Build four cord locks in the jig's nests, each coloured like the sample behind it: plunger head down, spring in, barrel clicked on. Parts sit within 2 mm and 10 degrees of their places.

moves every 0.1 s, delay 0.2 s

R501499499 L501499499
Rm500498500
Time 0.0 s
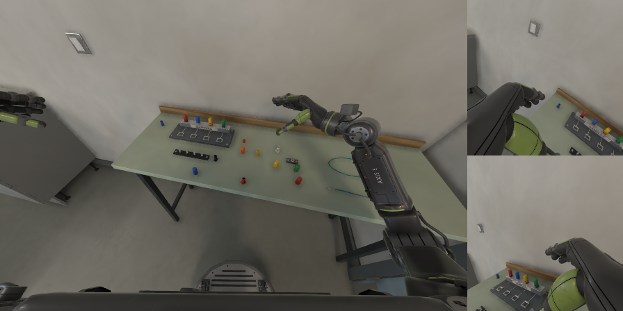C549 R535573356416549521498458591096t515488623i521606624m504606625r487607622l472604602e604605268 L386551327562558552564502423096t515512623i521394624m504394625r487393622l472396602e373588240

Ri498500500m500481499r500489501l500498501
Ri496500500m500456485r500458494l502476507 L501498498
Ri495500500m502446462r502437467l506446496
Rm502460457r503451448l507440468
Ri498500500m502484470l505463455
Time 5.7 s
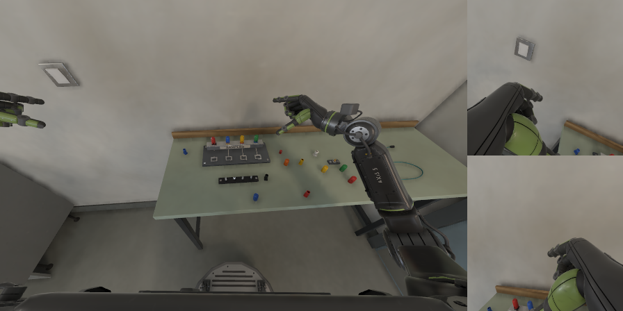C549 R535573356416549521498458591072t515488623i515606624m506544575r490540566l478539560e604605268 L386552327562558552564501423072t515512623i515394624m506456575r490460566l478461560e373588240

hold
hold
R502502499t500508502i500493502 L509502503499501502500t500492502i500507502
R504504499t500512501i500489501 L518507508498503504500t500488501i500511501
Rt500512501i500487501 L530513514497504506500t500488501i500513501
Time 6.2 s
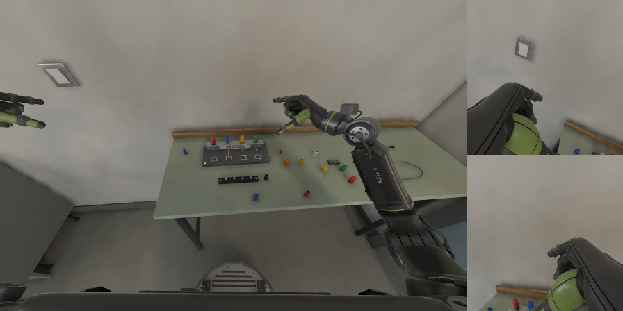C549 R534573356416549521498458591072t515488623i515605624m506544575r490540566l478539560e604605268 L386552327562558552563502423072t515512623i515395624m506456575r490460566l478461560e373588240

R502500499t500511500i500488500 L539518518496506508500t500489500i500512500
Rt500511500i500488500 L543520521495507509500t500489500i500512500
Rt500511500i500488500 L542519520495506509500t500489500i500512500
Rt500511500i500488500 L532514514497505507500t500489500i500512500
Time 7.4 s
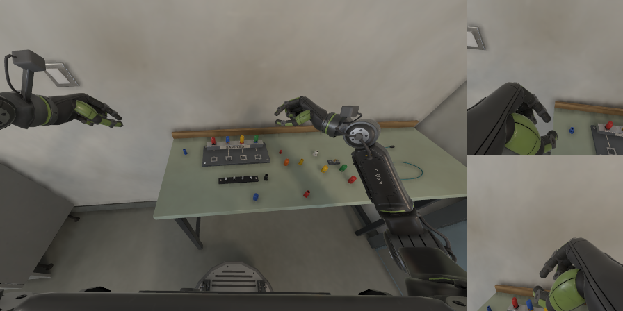C549 R535574356416549521498458591005t516531622i517559623m506544573r490540565l479539559e604605267 L417569343552580531547504412005t516469622i517441623m506456573r490460565l479461559e367564248

L542525520495507510500
L542527519496506508500
L541529517496505507500
L538530516497505507500
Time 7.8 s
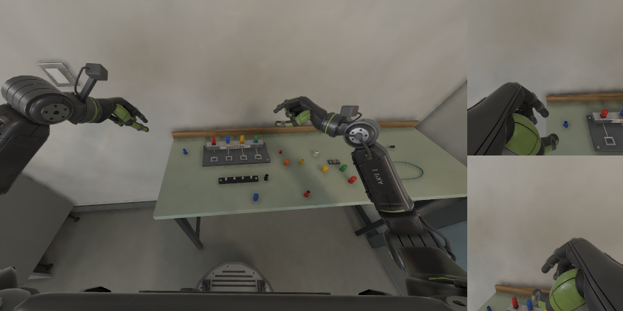C549 R535574356416549521498458591020t515523624i515571625m506544574r490540566l479539559e604605267 L433580351543588519537502407020t515477624i515429625m506456574r490460566l479461559e378578270

L534529515497505507500
L528525513497504506500
L519517509498502504500
L510509504500501502500
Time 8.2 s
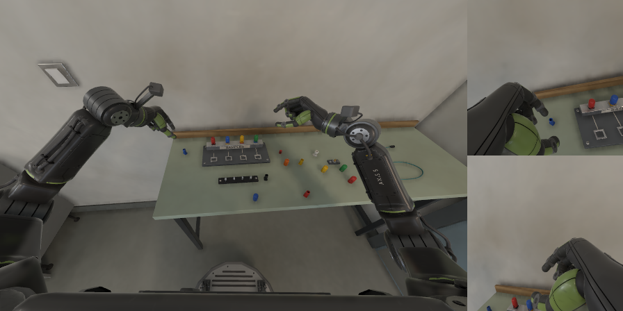C549 R535574356416549521498458591022t515521624i515572625m506544574r490540566l479539560e604605267 L448593358535593511530500404021t515479624i515428625m506456574r490460566l479461560e389584283

L504503500
L500500499500500500500
L499499499
hold
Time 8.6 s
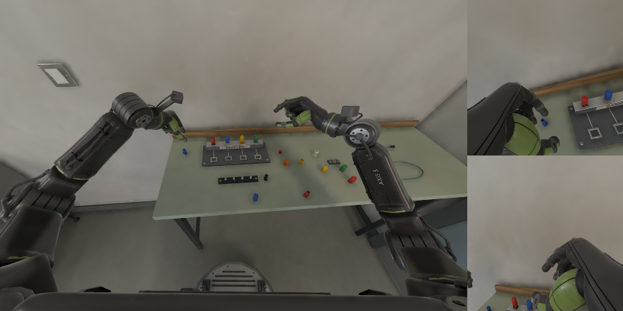C549 R535574355416549521498458591022t515521624i515572625m506544574r490540566l479539560e604605267 L452597360533594510528500404021t515479624i515428625m506456574r490460566l479461560e392585284

hold
hold
R500498498 L500498498
hold
hold
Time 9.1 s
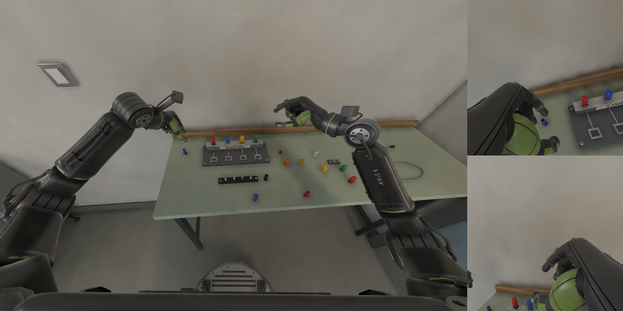C549 R535574355416549521498458591022t515521624i515572625m506544574r490540566l479539560e604605267 L452597360533594510528500404021t515479624i515428625m506456574r490460566l479461560e392585284

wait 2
R499497498500500501500
R497494497499499504500
R494491497499498508500e499499501
R492488496498497511500e500498502
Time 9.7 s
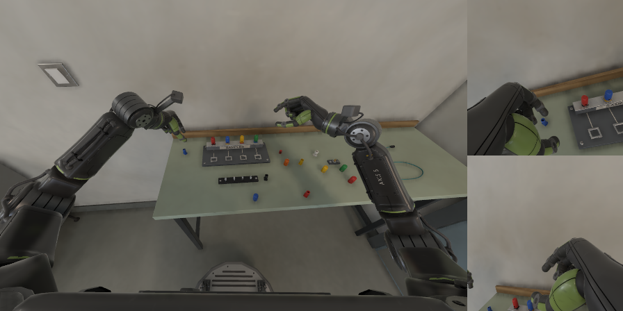C549 R534573355414547520499458591022t515521624i515572625m506544574r490540566l479539560e604605267 L452597360533594510528500404021t515479624i515428625m506456574r490460566l479461560e392585284

R492483495497497514500e499499502
R491479494496496517500e498500503
R491476494495495520500e498499504
R492473494493494523500e498499504
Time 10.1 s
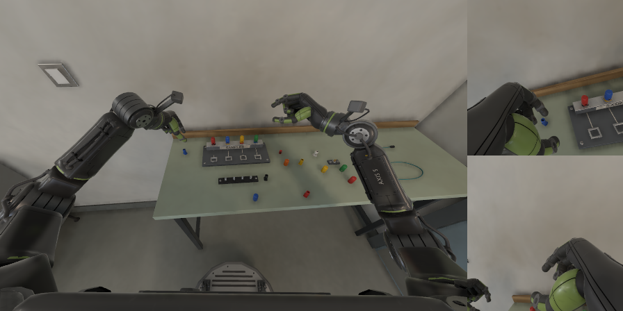C549 R531566353405529514502463593022t515521624i515572625m506544574r490540566l479539560e604605267 L452597360533594510528500404021t515479624i515428625m506456574r490460566l479461560e392585284

R495469495491494527500e498499504
R498468496490494530500e498500504
R502468498488493532500e498500504
R508467501485493534500e497499504
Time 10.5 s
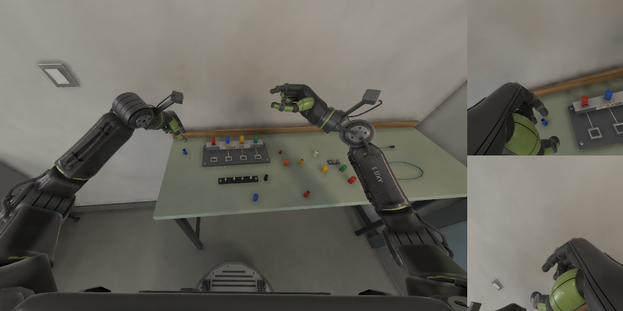C549 R528552351400492503505477597022t515521624i515572625m506544574r490540566l479539560e603605269 L452597360533594510528500404021t515479624i515428625m506456574r490460566l479461560e392585284

R513468505483493536500e497499504
R518472510481493538500e497500505
R522479515479492539500e496500505
R525486520476492540500
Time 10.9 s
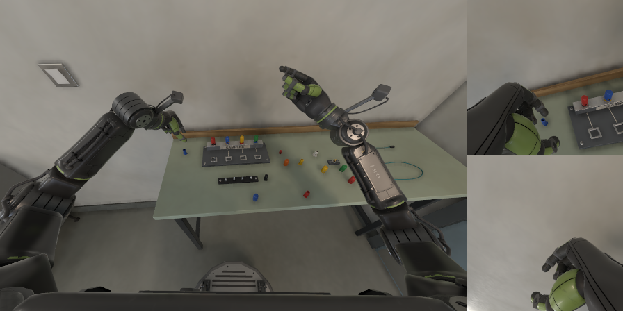C549 R534537354419442502499504600022t515521624i515572625m506544574r490540566l479539560e603604270 L452597360533594510528500404021t515479624i515428625m506456574r490460566l479461560e392585284

R527495525474493540500
R528506528472494541500
R526517531469494541500e498499506
R523529532467494541500e498498506
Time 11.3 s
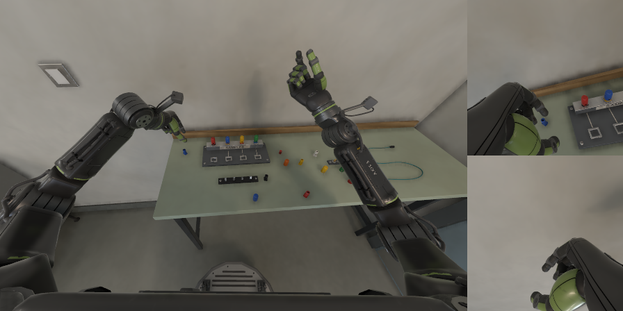C549 R548534366464410525476535590022t515521624i515572625m506544574r490540566l479539560e601604272 L452597360533594510528500404021t515479624i515428625m506456574r490460566l479461560e392585284

R519540531466495540500e497498506
R516549528464497539500e497498506
R513558524462499538500e497498506
R510564519462501537500e497497506
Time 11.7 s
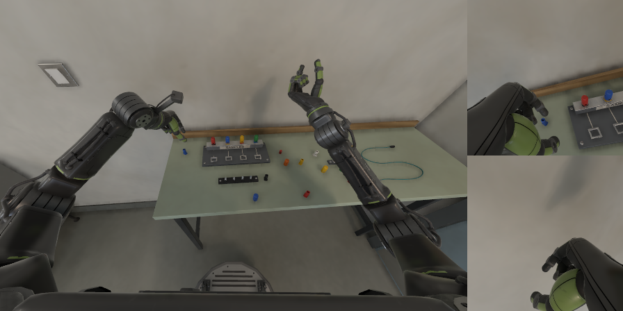C549 R558551381512428569442551564022t515521624i515572625m506544574r490540566l479539560e600603274 L452597360533594510528500404021t515479624i515428625m506456574r490460566l479461560e392585284

R510566512462503537500
R510566505462505537500
R510563499462507537500
R509558493463508536500
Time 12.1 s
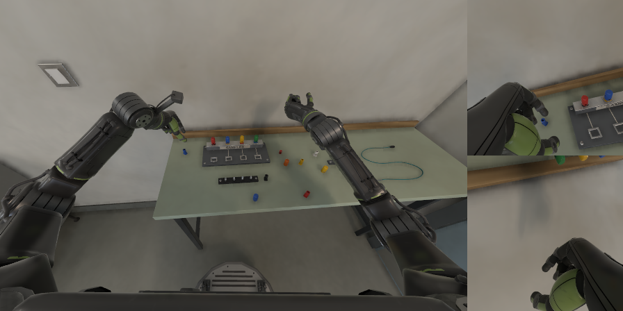C549 R564583389539492592417540539022t515521624i515572625m506544574r490540566l479539560e599603276 L452597360533594510528500404021t515479624i515428625m506456574r490460566l479461560e392585284

R507552487464510536500
R505544483465511536500
R503535480467511535500
R500526479469510533500
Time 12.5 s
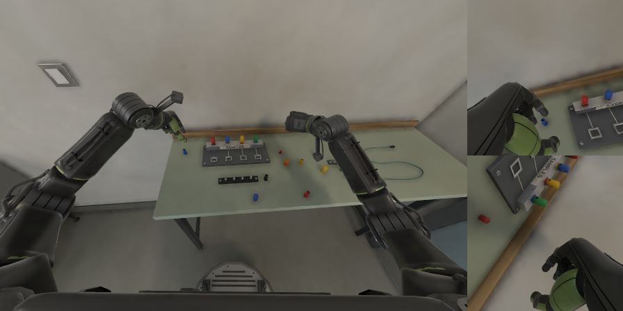C549 R567609384536561571408511537022t515521624i515572625m506544574r490540566l479539560e597603278 L452597360533594510528500404021t515479624i515428625m506456574r490460566l479461560e392585284

R497518479471509531500e498497505
R495511479473509530500
R495505480476507528500
R494500481479505525500
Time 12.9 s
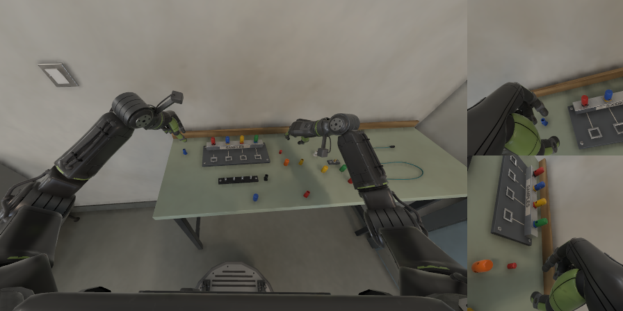C549 R565620373505595532415487550022t515521624i515572625m506544574r490540566l479539560e596602279 L452597360533594510528500404021t515479624i515428625m506456574r490460566l479461560e392585284

R494496483481504522500
R495494486484503519500
R496492488487502517500
R497493490490501514500
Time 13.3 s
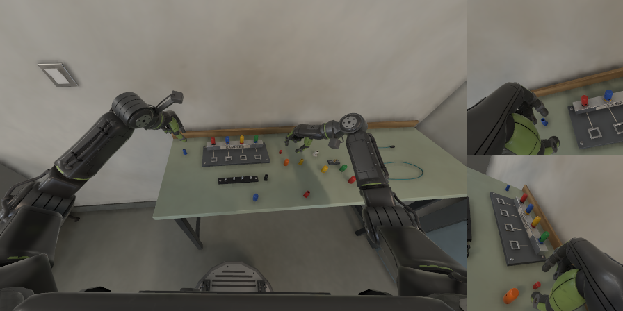C549 R561619365472596505425475561022t515521624i515572625m506544574r490540566l479539560e595603280 L452597360533594510528500404021t515479624i515428625m506456574r490460566l479461560e392585284

R498494492492500510500
R498495494494500507500
hold
hold
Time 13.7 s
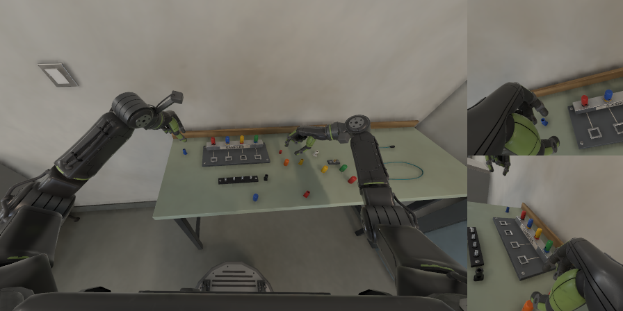C549 R560616362457590493430471565022t515521624i515572625m506544574r490540566l479539560e594603280 L452597360533594510528500404021t515479624i515428625m506456574r490460566l479461560e392585284

R500499499500500500500 L499499499500501500500t500502500i500498500
L494498505500503500500t500504500i500495500
L488497512500506499500
L481496522500510499500
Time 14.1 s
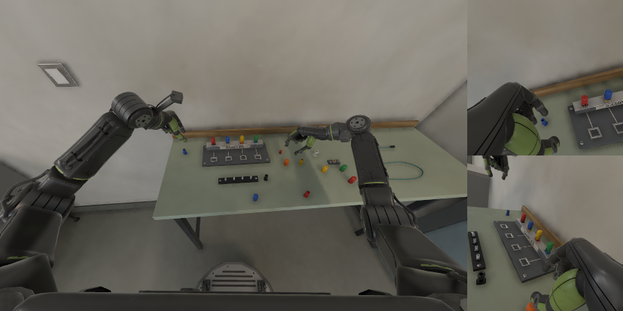C549 R560616362456589492430471565022t515521624i515572625m506544574r490540566l479539560e594603281 L451597361533594509526500404024t515480624i515426625m506456574r490460566l479461560e391585284

L475497529500513499500
L475506529501515499500
L479517525501515499500
L485529517501516500500
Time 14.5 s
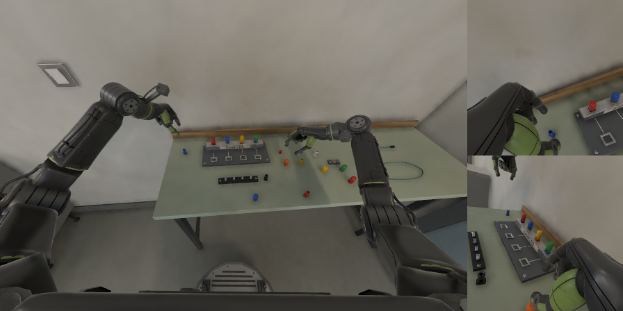C549 R560616362456589492430471565022t515521624i515572625m506544574r490540566l479539560e594603281 L442597372535594502508500400028t515482624i515423625m506456574r490460566l479461560e391582285

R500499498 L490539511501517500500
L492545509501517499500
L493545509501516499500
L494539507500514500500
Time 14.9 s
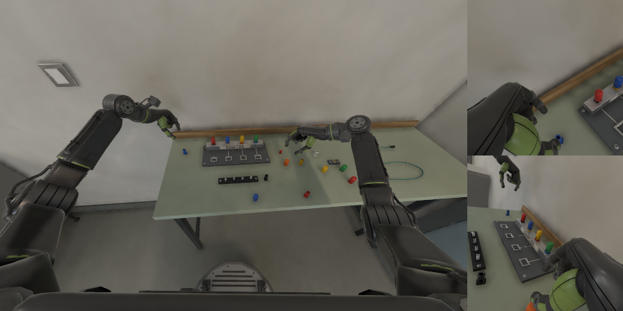C549 R560616361456589492430471565022t515521624i515572625m506544574r490540566l479539560e594603280 L436614378536593494483500401028t515482624i515423625m506456574r490460566l479461560e394586286

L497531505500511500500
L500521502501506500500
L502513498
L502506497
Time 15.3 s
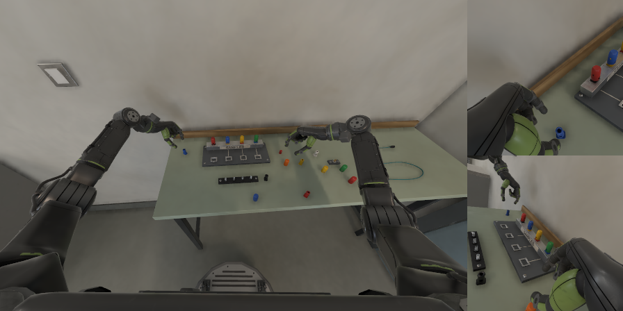C549 R560616361456589492430471565022t515521624i515572625m506544574r490540566l479539560e594603280 L435628381535593488468500405028t515482624i515423625m506456574r490460566l479461560e400589289

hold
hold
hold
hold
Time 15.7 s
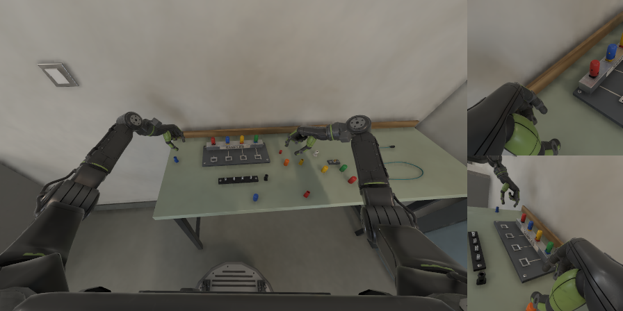C549 R560616361456589492430471565022t515521624i515572625m506544574r490540566l479539560e594603280 L435630381535593489468501405028t515482624i515423625m506456574r490460566l479461560e401590289

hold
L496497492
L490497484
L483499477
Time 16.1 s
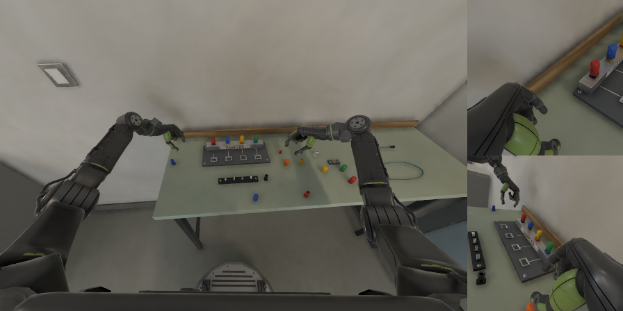C549 R560616361456589492430471565022t515521624i515572625m506544574r490540566l479539560e594603280 L435630380535593489468501405028t515482624i515423625m506456574r490460566l479461560e400590288

L481501473e478501477
L484502477500500501500
L491503486
L497502494500500500500
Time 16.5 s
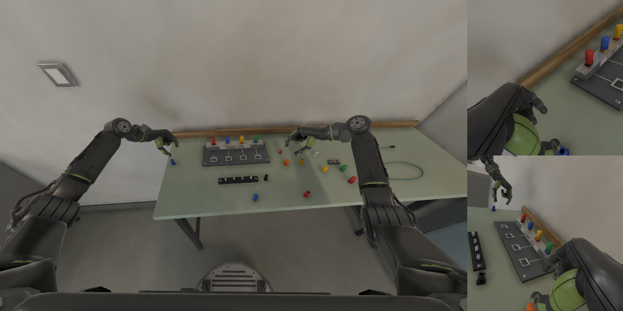C549 R560616361456589492430471565022t515521624i515572625m506544574r490540566l479539560e594603280 L428630370534593489468501405028t515482624i515423625m506456574r490460566l479461560e391591279

hold
L500498499
hold
hold
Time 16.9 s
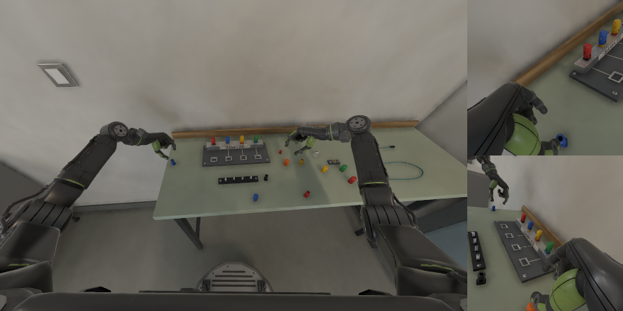C549 R560616362456589492430471565022t515521624i515572625m506544574r490540566l479539560e594603280 L427631369534593489468501405028t515482624i515423625m506456574r490460566l479461560e390592277

hold
L498498495
L496498491
L495499490
L495501492501499500500
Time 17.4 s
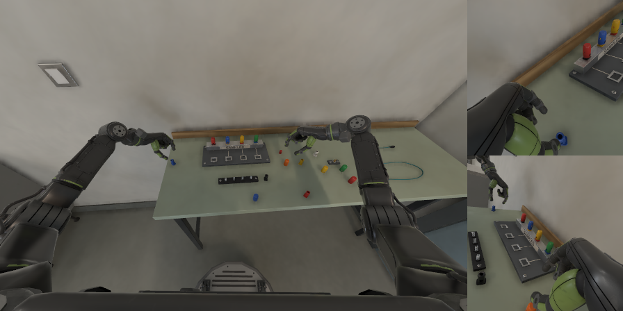C549 R560616361456589492430471565022t515521624i515572625m506544574r490540566l479539560e594603280 L426631367534593489468501405028t515482624i515423625m506456574r490460566l479461560e388591275

L497500495
L500500498500500500500
L501499499
hold
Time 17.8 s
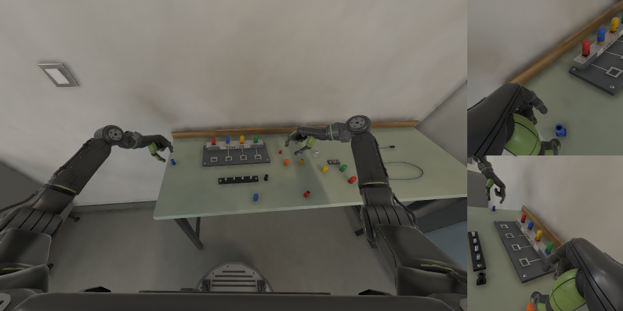C549 R560616362456589492430471565022t515521624i515572625m506544574r490540566l479539560e594603281 L424631365534594490469501405028t515482624i515423625m506456574r490460566l479461560e387592273

Lt500494500i500504500
L502503498
L504509498t500495500i500504500
L506514498t500496500i500504500
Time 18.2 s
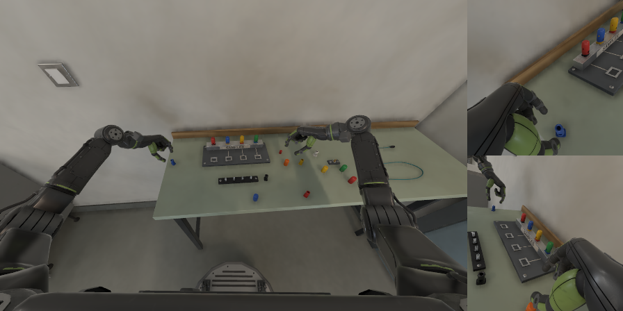C549 R560616362456589492430471565022t515521624i515572625m506544574r490540566l479539560e594603280 L424632365534594490469501405022t515478624i515426625m506456574r490460566l479461560e387592273

L507515497t500497500
L505512497t500497500i500504500
L504508498t500497500i500504500
L502504499500500500500t500496500
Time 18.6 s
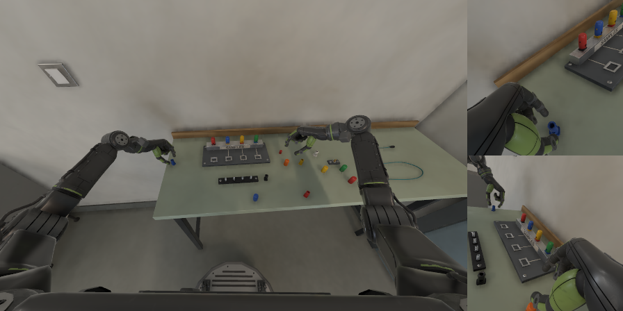C549 R560616362456589492430471565022t515521624i515572625m506544574r490540566l479539560e594603280 L427638364534594490468501405016t515474624i516430625m506456574r490460566l479461560e389595272

Lt500496500i500504500
Lt500496500i500504500
Lt500496500i500504500
Li500504500
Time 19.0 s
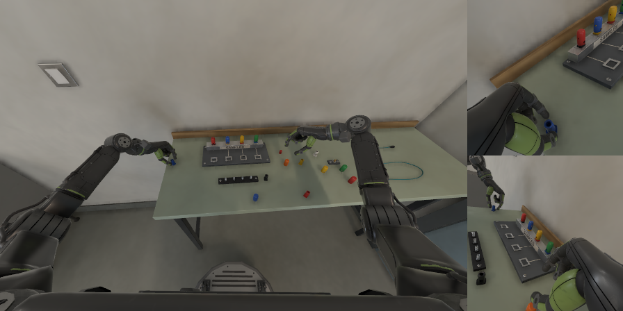C549 R560616362456589492430471565022t515521624i515572625m506544574r490540566l479539560e594603280 L427640364534594490468501405009t515470624i516435625m506456574r490460566l479461560e389595273

Lt500496500i500504500
Lt500496500i500504500
Lt499496500i500505500
Lt500498499i500503499
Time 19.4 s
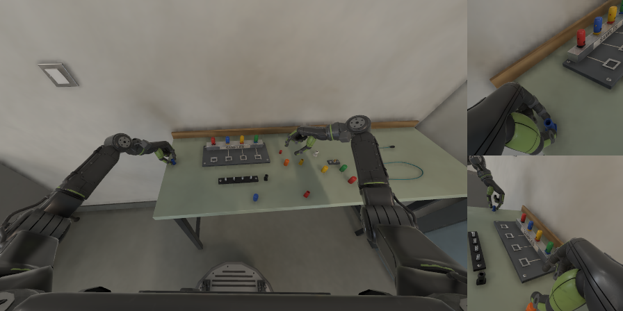C549 R560616362456589492430471565022t515521624i515572625m506544574r490540566l479539560e594603280 L427640364534593490468501405004t516466625i516439626m506456574r490460566l479461560e389595273

Lt500495498i500505498m500500497r500500497l500500498
Li501505498
Lt501493498i501506498m500500497r500500497l501500497
L500497499m500500497r500500497
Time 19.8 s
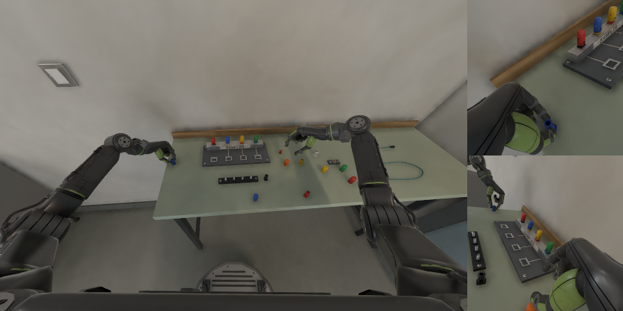C549 R560616362456589492430471565022t515521624i515572625m506544574r490540566l479539560e594603280 L427640364534594490468501405003t515466624i516440625m506456572r490460564l479461558e389595273

L501490499i501506499m500500497r500500497l501499498
L505482499500499500500
L519478500500496500500m500500497r500499498l500499498
L534478500500492500500
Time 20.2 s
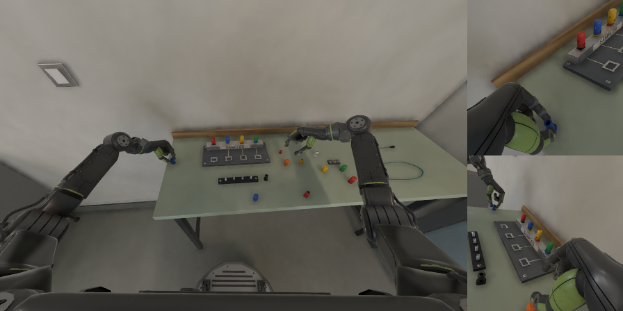C549 R560616362456589492430471565022t515521624i515572625m506544574r490540566l479539560e594603280 L428636364534593490469501405002t515465624i516440626m506456569r490460561l479460555e388594273

L546481501500491500500
L552484501500490500500
L552489502500488500500
L550493502500486500500
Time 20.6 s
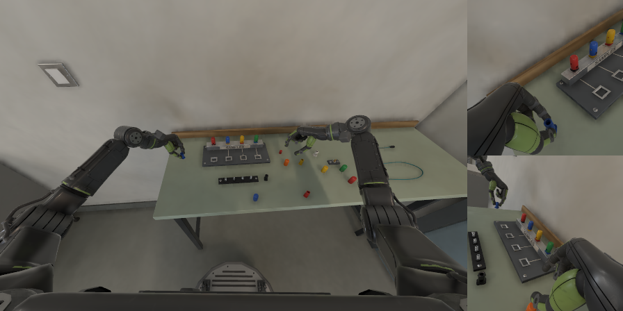C549 R560616362456589492430471565022t515521624i515572625m506544574r490540566l479539560e594603281 L446628365535593494481501402002t515465624i516440626m506456567r491459559l479459554e392595276

L551497502500486500500
L553498502500487500500
L556499502500487500500
L556498502500487500500
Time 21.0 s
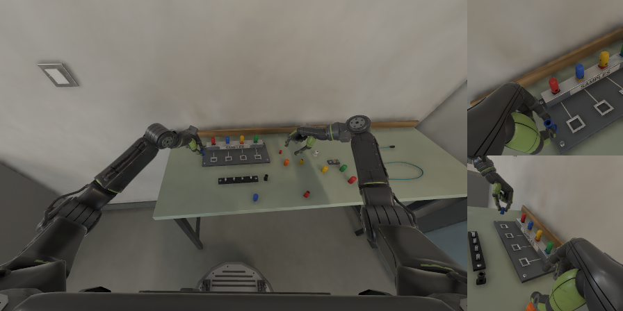C549 R560616362456589492430471565022t515521624i515572625m506544574r490540566l479539560e594603280 L469627367536593501501500400002t515465624i516440626m506456567r491459559l479459554e404601284

L555498502500487500500e547506520
L554499502500487500500e549502518
L551500501501487500500
L549500501501486500500
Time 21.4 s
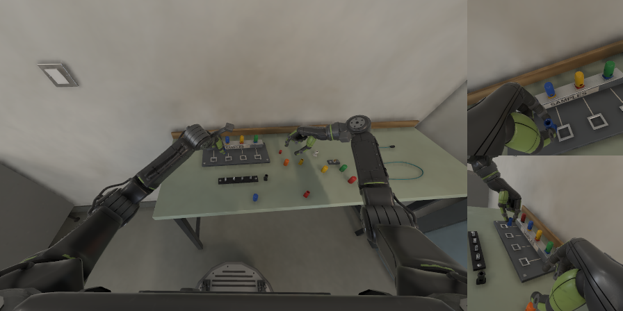C549 R560616361456589492430471565022t515521624i515572625m506544574r490540566l479539560e594603280 L493627368535593507521500402002t515465624i516440626m506456567r491459559l479459554e425604292

L550502501500488500500
L552503502500490500500e554490509
L548506502500491500500e547483510
L539508501501491500500e538480510
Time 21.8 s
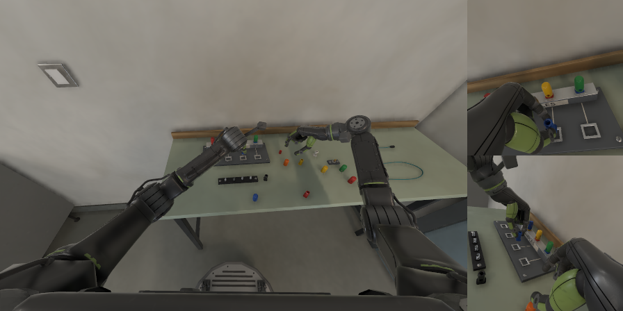C549 R559617361456589492430471565022t515521624i515572625m506544574r490540566l479539560e594603280 L516628370533593513538500408002t515465624i516440626m506456567r491459559l479459554e448602296

L523510500501494500500e521484507
L507511500e506491505
L499507499e500496503
hold
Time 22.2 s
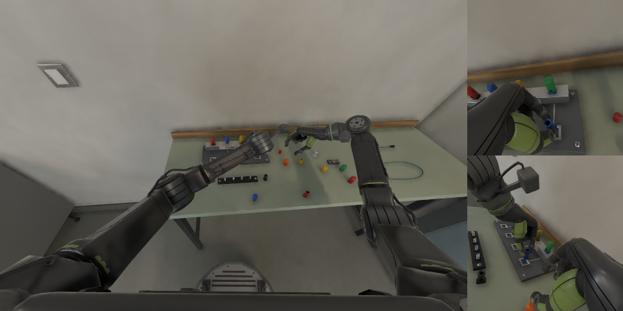C549 R559617361456589492430471565022t515521624i515572625m506544574r490540566l479539560e593603280 L527633371532593517546500411002t515465624i516440626m506456567r491459559l479459554e457596299

L499499499
hold
hold
hold
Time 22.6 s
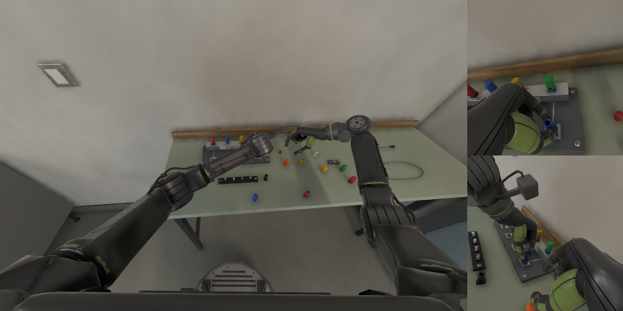C549 R559616361456589492430471565022t515521624i515572625m506544574r490540566l479539560e593603280 L527634371532593517546500411002t515465624i516440626m506456567r491459559l479459554e458596300

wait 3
L498498498
hold
L498499499
hold
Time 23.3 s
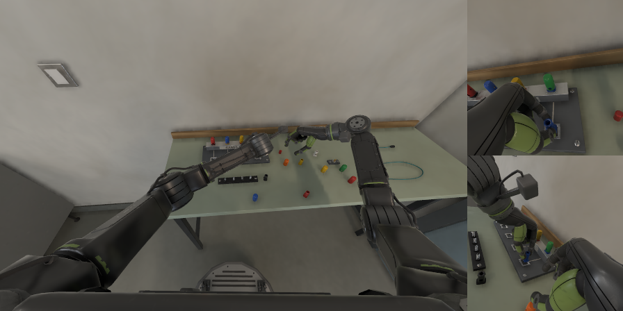C549 R559616361456589492430471565022t515521624i515572625m506544574r490540566l479539560e593603280 L527633371532593517546500411002t515465624i516440626m506456567r491459559l479459554e457596299

hold
L499501499502500500500
L499503499504500500500e497499501
L498504498e496497502
L498504499502500500500e498497502
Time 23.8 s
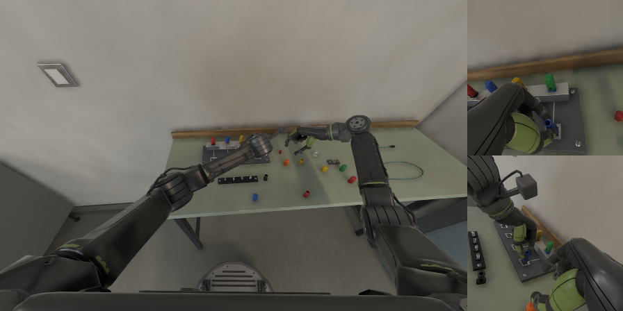C549 R559616361456589492430471565022t515521624i515572625m506544574r490540566l479539560e593603280 L527634371532593518546502411002t515465624i516440626m506456567r491459559l479459554e456596299

L499504499e500497502
L499503499e500496503
Lt501494499m500500499r499499499
hold
